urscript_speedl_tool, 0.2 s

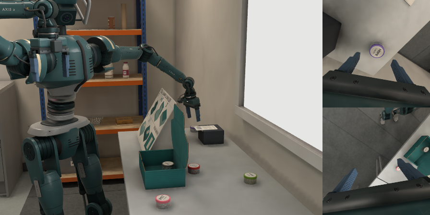R -358 159 1184, 0 100 0, 56 0 83, 110. L 183 529 2061, 16 98 8, -48 0 88, 85. Base. Camera 1414, 0 22 98, 100 1 0

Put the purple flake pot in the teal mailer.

speedl(in_tool([0.000, 0.000, 0.000, 0.00, 0.00, 0.00]), a=5) # right
rq_move(0) # right
speedl(in_tool([0.006, 0.001, 0.099, 0.00, 0.00, 0.00]), a=5) # left
rq_move(58) # left
set_base([0.000, 0.000, 0.00])
